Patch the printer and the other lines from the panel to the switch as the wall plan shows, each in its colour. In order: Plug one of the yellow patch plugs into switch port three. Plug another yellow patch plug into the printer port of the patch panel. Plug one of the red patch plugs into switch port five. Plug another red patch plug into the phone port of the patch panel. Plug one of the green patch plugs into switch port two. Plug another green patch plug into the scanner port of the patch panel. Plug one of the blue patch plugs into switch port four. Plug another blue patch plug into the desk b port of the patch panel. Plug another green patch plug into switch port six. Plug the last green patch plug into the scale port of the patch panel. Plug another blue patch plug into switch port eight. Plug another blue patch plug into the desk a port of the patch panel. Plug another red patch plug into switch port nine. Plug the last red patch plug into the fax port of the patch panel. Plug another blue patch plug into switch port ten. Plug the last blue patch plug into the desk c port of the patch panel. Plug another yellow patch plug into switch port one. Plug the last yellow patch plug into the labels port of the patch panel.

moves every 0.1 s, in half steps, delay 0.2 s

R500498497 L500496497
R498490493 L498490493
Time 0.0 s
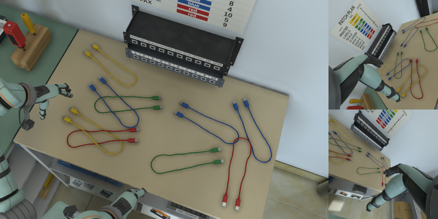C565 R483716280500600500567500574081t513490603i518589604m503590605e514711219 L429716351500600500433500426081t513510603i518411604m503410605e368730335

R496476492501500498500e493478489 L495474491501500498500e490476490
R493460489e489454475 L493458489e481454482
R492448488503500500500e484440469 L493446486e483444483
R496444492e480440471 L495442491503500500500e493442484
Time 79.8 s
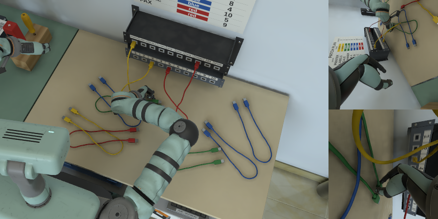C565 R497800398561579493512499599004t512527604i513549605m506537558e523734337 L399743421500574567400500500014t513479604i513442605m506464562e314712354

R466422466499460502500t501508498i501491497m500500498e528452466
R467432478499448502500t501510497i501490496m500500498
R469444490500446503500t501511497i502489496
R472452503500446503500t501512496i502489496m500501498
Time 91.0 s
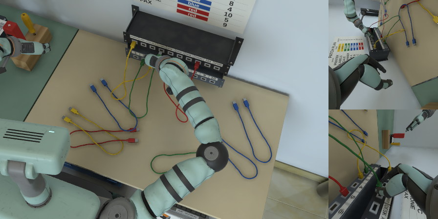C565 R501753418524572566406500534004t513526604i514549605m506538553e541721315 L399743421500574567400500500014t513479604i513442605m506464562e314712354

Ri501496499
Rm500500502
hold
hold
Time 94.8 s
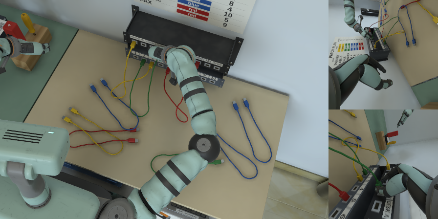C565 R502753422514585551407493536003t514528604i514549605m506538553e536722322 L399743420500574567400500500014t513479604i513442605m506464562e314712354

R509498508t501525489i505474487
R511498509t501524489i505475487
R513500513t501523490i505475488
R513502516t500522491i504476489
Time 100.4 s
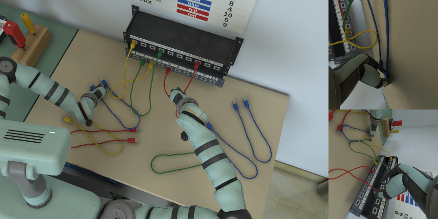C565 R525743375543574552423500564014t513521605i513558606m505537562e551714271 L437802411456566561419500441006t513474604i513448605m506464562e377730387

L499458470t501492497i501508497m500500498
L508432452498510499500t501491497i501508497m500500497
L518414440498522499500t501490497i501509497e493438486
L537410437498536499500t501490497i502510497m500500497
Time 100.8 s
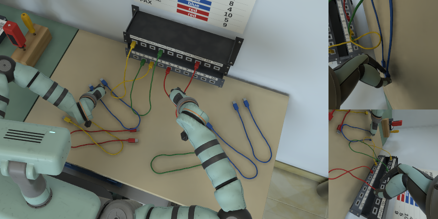C565 R525743375543574552423500564014t513521605i513558606m505537562e551714271 L437797408456566561419500442004t513473605i513450606m506464562e376728387

L555412439497546500500t501489497i502511496m500500497
L574422452496552499500t501488497i502512496
L586432465496556499500m500500497
L597444479496558499500
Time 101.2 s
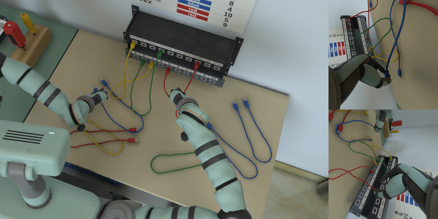C565 R525743375543574552423500564014t513521605i513558606m505537562e551714271 L444781396470568567408500460004t513473604i514450605m506464559e375715384

L605456496496558499500
L607474515496556499500t501488496m500500498
L606490535496550499500
L599510556497536497500e557528500
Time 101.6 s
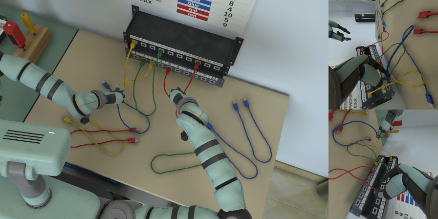C565 R525743375543574552423500564014t513521605i513558606m505537562e551714271 L465768390499570571400499500003t513472605i514450605m506464556e377713383

L588524573500520497500m500499499
L572536583501510496500
L556542583501504496500
L538536567
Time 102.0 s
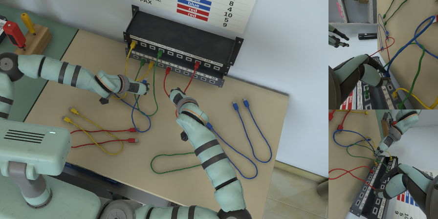C565 R525743375543574552423500564014t513521605i513558606m505537562e551715271 L491770401521572566405498532003t513472604i514450605m506463554e389718383

L522524549
L510512526
L501504508
Lt501491497i501509497m500500499
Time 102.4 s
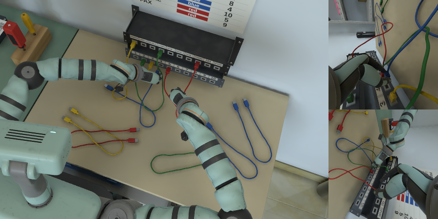C565 R525743375543574552423500564014t513521605i513558606m505537562e551715271 L501778416523572565406499534004t513472604i514450605m506463553e400728381

Lt500494498i500506498
Lm500500501
L499496502499498494500
L501494506499498489500m500500502
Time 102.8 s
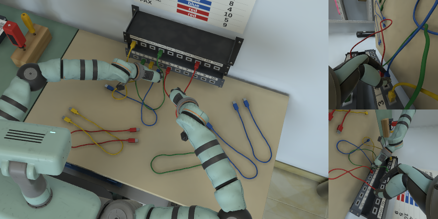C565 R525743375543574552423500564014t513521605i513558606m505537562e551715271 L501779418523572566406500533004t512473604i514450605m506463553e400729381

L499494507499500492500
L498496506
L499496504
L499496504
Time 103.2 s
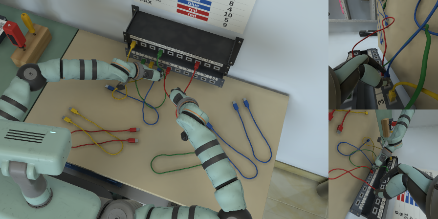C565 R525743375543574552423500564014t513521605i513558606m505537562e551715271 L502778419526571565406504533004t512473604i513450605m506463554e400731382

L501498506
L499498507
Li501507498m500500501
Lt501492498i502508498
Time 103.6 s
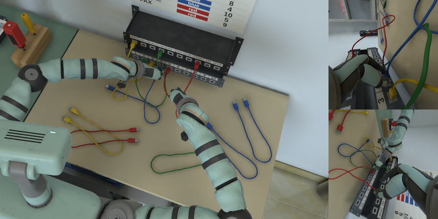C565 R525743375543574552423500564014t513521605i513558606m505537562e551715271 L503778421526571565406505533004t512473604i513450605m506463554e400732381

L499498502t501491498i502510497m500500499
Lt501489497
Lt500488497i501512496
Lt501485495i502515494
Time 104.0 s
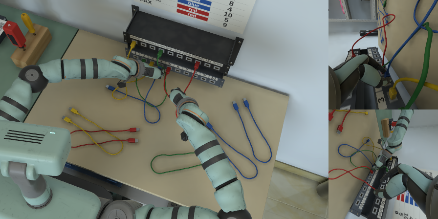C565 R525743375543574552423500564014t513521605i513558606m505537562e551715271 L503778421526571565406505533004t513473604i514450606m506463555e401732381

L496496502t502477491i504523490
L495496503t502474488i504525487
L496496505
L496498505i505525488m500499499
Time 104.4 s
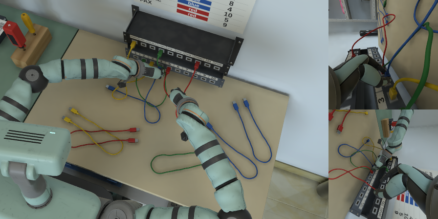C565 R525743375543574552423500564014t513521605i513558606m505537562e551715271 L503778421526571565406505533003t514472604i514451605m506463554e401732381

L496498507t502475489
L497498510
L497498510
L497498513t502477491i504524489
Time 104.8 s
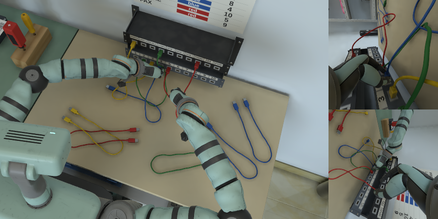C565 R525743375543574552423500564014t513521605i513558606m505537562e551715271 L503778422526571565406505533003t513471604i514450605m506462553e401733381

L498498519t501478491i504523490
L498500522i504522490
L498500522501498498500t500479492
L500502518
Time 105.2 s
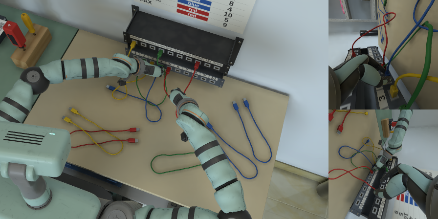C565 R525743374543574552423500564014t513521605i513558606m505537562e551715271 L503777423527571565406505534003t515471604i514450606m506462553e402734381

Li504522491
hold
L497500516500498500500i504522490
hold
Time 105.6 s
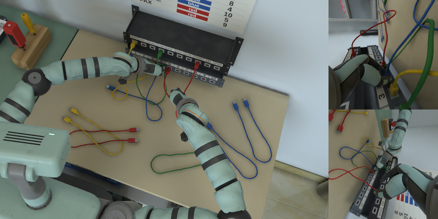C565 R525743374543574552423500564014t513521605i513558606m505537562e551715271 L504778425527571565406505533003t516471604i513450606m506462553e403736381

L497502513
hold
hold
L498502509i503521491
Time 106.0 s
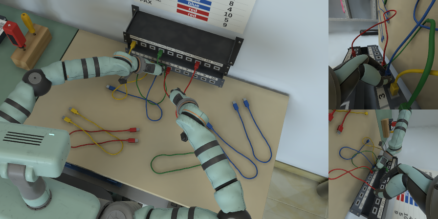C565 R525743374543574552423500564014t513521605i513558606m505537562e551715271 L504777425527571565406505533003t517471604i514450606m506462553e403736381

L500502503t498485494i502516493m500501502
L498502499t497497498i500503498m500503504
L495500496t497505500i500493500m499501508e498490499
L494500492t497507500i499492500m499500505e498488499
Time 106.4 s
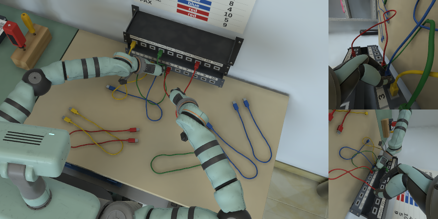C565 R525743375543574552423500564014t513521605i513558606m505537562e551715271 L504778424527571565406505533003t516472604i513451605m506462553e403735381

L493496486t498507501i499492500m499500504
L489484475i499493500m500500504
L487472469t499504500i499493500m500499504
L486468467t500501500m500499504
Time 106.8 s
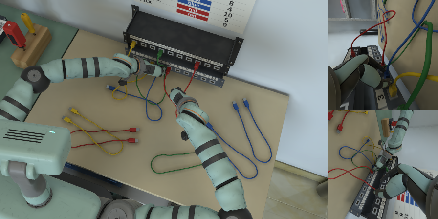C565 R525743375543574552423500564014t513521605i513558606m505537562e551714271 L503778424526571565406505533009t513476604i513446605m505464559e402732381

L484472469i499499500m500500501
L480476468500496503500t500499500i500502500
L474476466501490506500i500503500m500500499
L461474453501480508500m500500499
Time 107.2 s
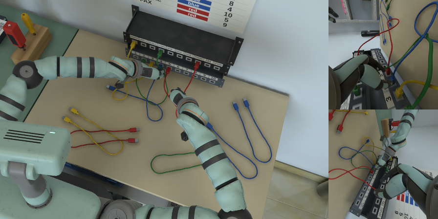C565 R525743375543574552423500564014t513521605i513558606m505537562e551714271 L501773417526571565406505533017t512480605i512439605m505463564e398725381

L449468442501468508500
L441466449502458504500
L438472459502450501500e495450481
L433480471502446501500
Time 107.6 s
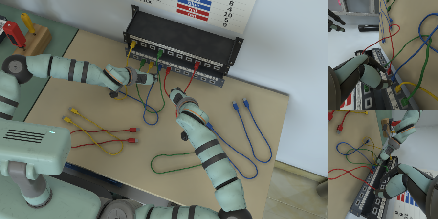C565 R525743375543574552423500564014t513521605i513558606m505537562e551714271 L493767407513571569402500518014t512479604i513442605m505464563e393716381

L432486482503444503500
L434494492503444503500
L435502501503446503500
L440512507503446503500
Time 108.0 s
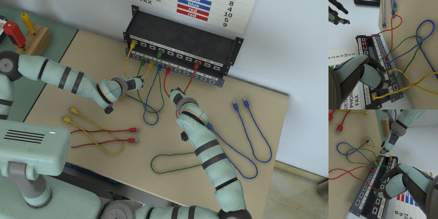C565 R525743375543574552423500564014t513521605i513558606m505537562e551714271 L478763401485570570402500479014t512479604i513442605m505464563e392706377

L444522514500444503500
L452532520500444503500
L461542522502444504500
L472554524502444504500
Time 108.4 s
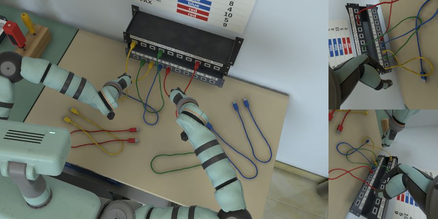C565 R525743375543574552423500564014t513521605i513558606m505537562e551714271 L464766402458569559419501441014t512479604i513442605m505464563e397702373

L484564526500448503500
L498574524502456501500
L508578522502468501500
L510566513500480500500
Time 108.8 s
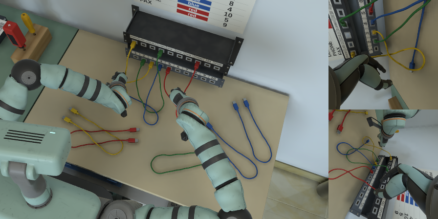C565 R525743375543574552423500564014t513521605i513558606m505537562e551714271 L457778408436567537449500414014t512479604i513442605m505464563e409709370

L508548506500490500500
L503524503
hold
hold
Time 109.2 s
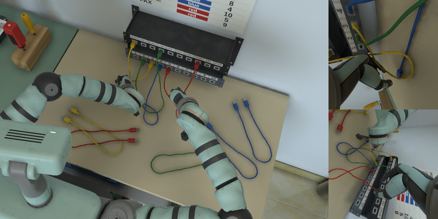C565 R525743375543574552423500564014t513521605i513558606m505537562e551714271 L459792411430566526466500406014t512479604i513442605m505464563e418723369

Li500501501
L497500500
L494512501500504500500
L489522501500508500500
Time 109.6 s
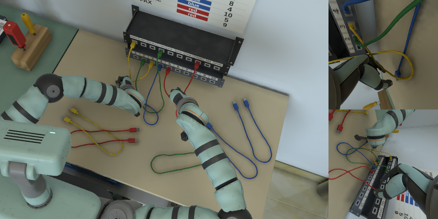C565 R525743375543574552423500564014t513521605i513558606m505537562e551714271 L460793411430566526465500406014t512479604i513442605m505464563e418724369

L486526501500508500500
L489526501500506500500t500497500i500506499
L493522499500504500500t500495500i500508499
L496514499
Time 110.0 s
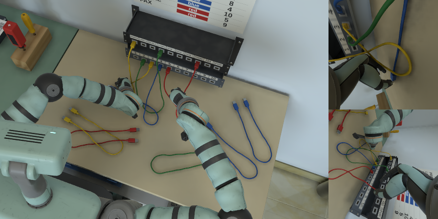C565 R525743375543574552423500564014t513521605i513558606m505537562e551714271 L458798412431566529461500408014t512479604i513442606m505464563e417725370

L496506499t501495500i501505500
Lt500495500i500504500
Lt501496499i501503499
L497496497t501491497i502509497m500500498
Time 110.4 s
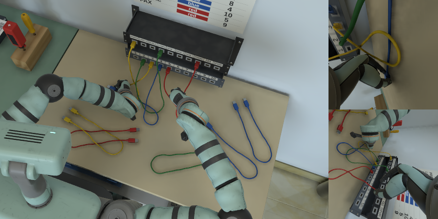C565 R525743375543574552423500564014t513521605i513558606m505537562e551714271 L458802412432566530460500409006t512475605i513449605m505464563e417728371

L498478490t502486496i503514495m500500497e489498507
L497454482500502500500t501488497i502512496
L500426472500504500500t501490498i501511497m500500497
L505404460500508500500t501489497i501512496m500500497
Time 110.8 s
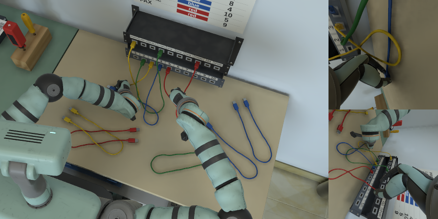C565 R525743375543574552423500564014t513521605i513558606m505537562e551714271 L458800411432566530459500409004t513473604i514451605m505463561e416727371

L514396455498518499500t501487496i501513495
L525396454498530499500m500500497
L538400454498540499500i502513495
L546408457498546499500m500500497
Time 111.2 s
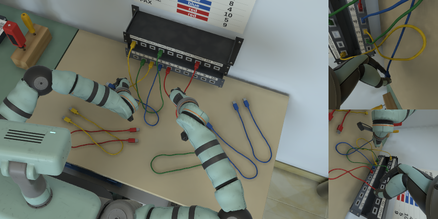C565 R525743375543574552423500564014t513521605i513558606m505537562e551714271 L460781404435567536452500412004t512473605i514451606m505463558e412712369

L549424465498546499500
L547440474498540499500
L535460482498530499500m500499498
L522474489500520500500
